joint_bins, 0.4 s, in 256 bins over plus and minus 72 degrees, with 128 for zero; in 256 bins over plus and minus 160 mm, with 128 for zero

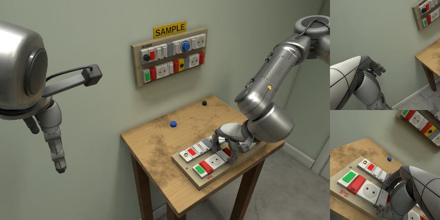R joints 87 44 -88 133 -132 89 -67, 452 -71 46, 1 1 -100, 100 -3 1, 40, tips 14 23 134, 26 79 135, 8 79 135, -11 47 60. L joints 45 90 -9 114 -94 89 -143, 501 365 315, 0 0 -100, -100 0 0, 104, tips 9 10 133, 25 -112 135, 6 -113 135, -11 -113 131. Torso joints 635. Base. Camera 140 355 605, 67 -43 -60, -56 -83 -2

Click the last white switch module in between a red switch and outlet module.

127 127 127 127 126 127 128 61 127 122 131 129 131 130 128 132 130 128 128 128 128 128 128 128 128 128 128 255 128 128 128 128 128 128 128 128 128 128 128 128 128 128 128 128
